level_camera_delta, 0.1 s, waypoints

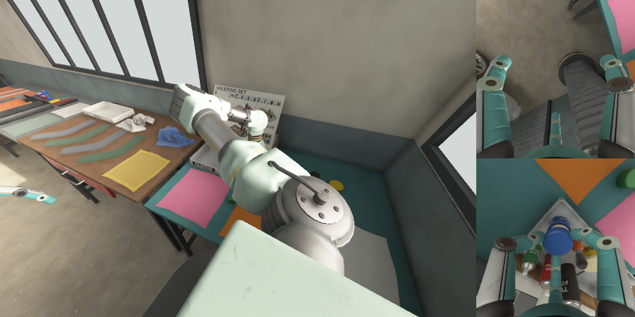R 81 543 566, 4 100 3, -98 4 20, 43, tips 0 -27 146, 30 17 146, -23 14 146. L -476 317 136, 0 100 0, 50 0 87, 142, tips 0 82 147, 71 -41 147, -71 -41 147. Base. Head -60 42. Camera 664, 0 67 74, 100 0 0

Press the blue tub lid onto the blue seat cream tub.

R500511501500500500486t500514495i481488493m517490492 L501500500500500500500 B500500501
